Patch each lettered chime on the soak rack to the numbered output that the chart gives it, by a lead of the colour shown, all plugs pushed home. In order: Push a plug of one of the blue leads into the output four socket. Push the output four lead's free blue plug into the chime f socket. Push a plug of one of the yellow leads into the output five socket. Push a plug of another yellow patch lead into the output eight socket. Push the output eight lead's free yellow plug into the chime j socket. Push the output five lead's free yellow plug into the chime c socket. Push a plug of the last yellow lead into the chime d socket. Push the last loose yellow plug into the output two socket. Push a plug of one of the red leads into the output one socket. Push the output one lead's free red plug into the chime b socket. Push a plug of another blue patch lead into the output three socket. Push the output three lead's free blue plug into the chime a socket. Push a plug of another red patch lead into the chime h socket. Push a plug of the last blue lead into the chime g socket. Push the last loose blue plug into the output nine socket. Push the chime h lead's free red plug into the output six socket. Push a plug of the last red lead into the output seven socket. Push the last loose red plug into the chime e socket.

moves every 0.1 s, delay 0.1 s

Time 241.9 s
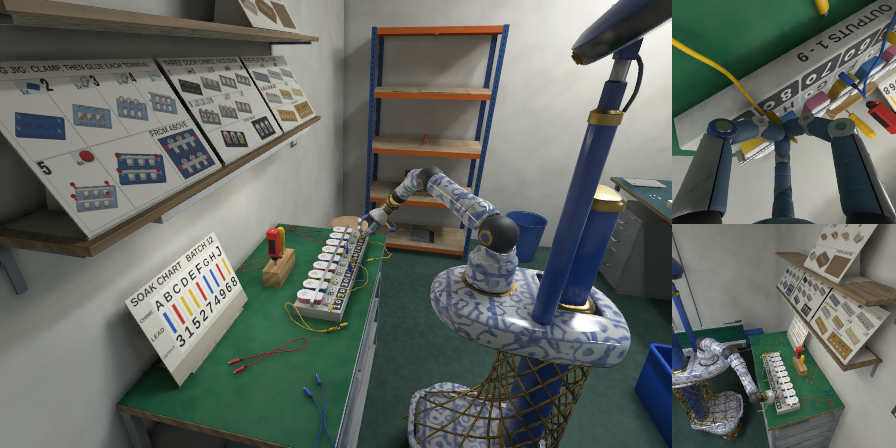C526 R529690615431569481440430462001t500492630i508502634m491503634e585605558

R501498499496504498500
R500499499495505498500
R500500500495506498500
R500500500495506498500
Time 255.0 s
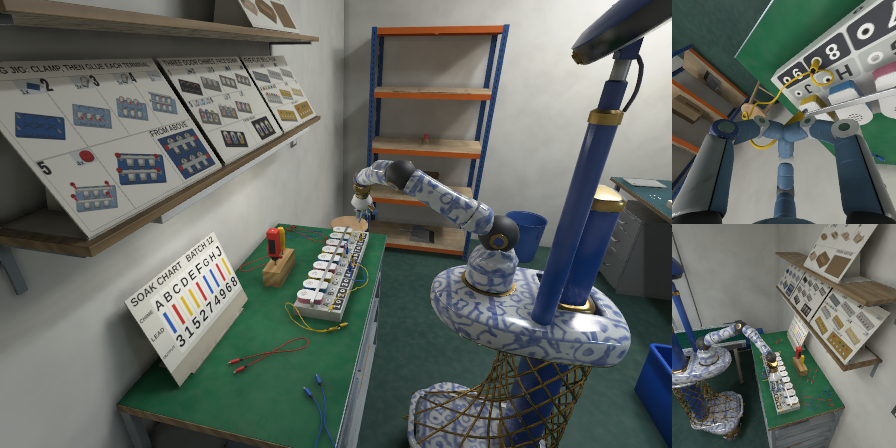C526 R528670623506581559402515489001t500493633i507504629m492507633e546593512

R492525513525494484500
R494531512518496487500
R497530509510498492500
R499525505
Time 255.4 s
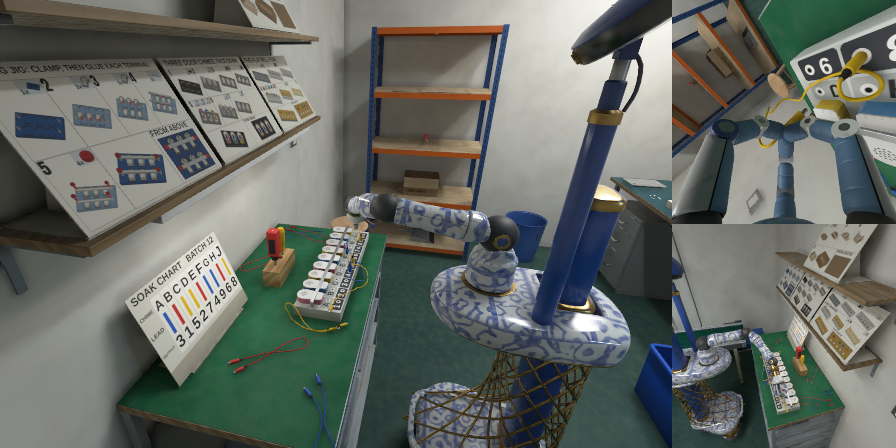C526 R526680629515557581408538490001t500493633i507504629m493507633e538619505

R500515502t500507495i497498498m508493493
R500508500t500506496i498498499m507493494
hold
hold
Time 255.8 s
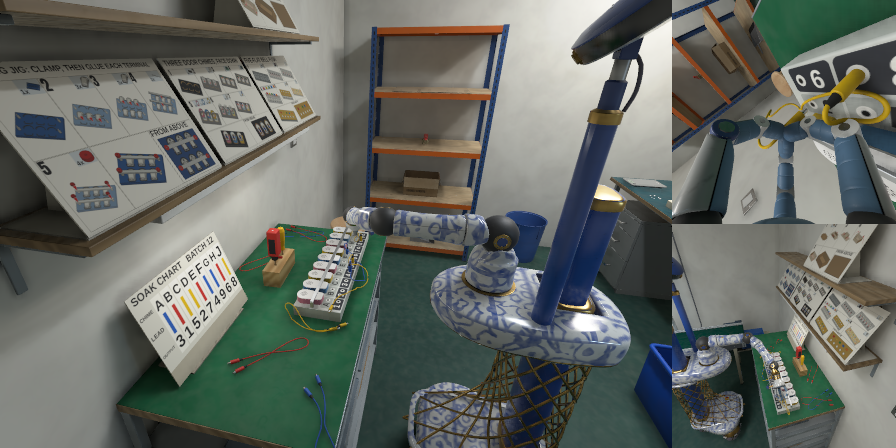C526 R525686630515556582409539490001t500493633i507504630m492507633e538623506

R500500501501500500500
hold
R500500500
hold
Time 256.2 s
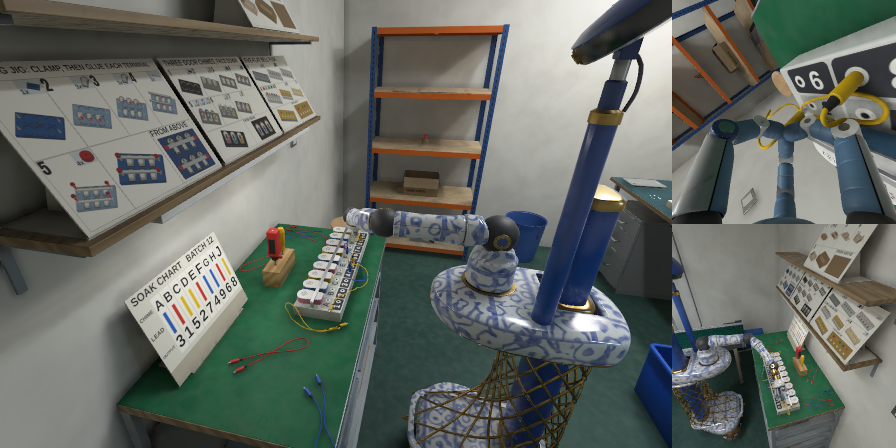C526 R525686630515555582409540490001t500493633i507504630m492507633e538623505

hold
hold
R499503503
R497507505501499499500
R497508506
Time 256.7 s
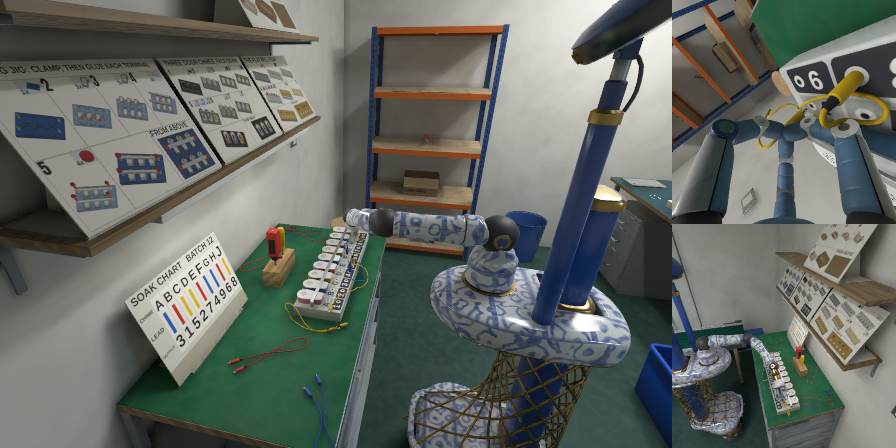C526 R525687631515555582409540490001t500493633i507504630m492507633e539625506

R498507505
R499505504
R499504504
R498503503
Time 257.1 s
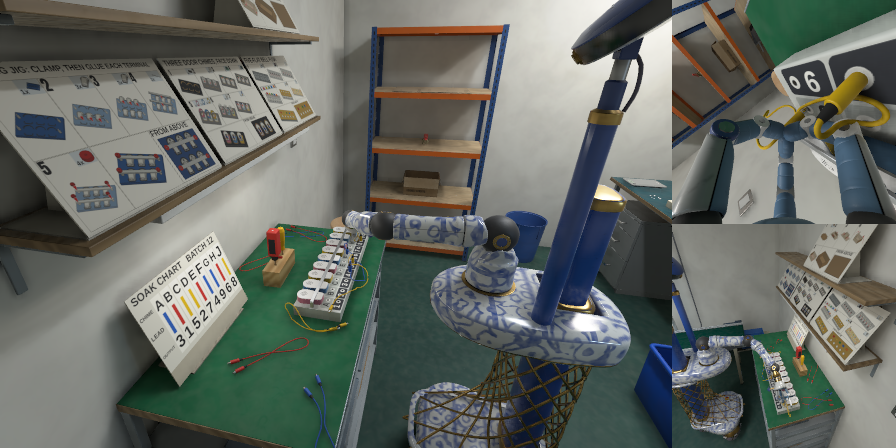C526 R524689633515554583409540490001t500493633i507504630m493507633e539628509

R499503503
R499502503
R499502503
R500502501498500501500
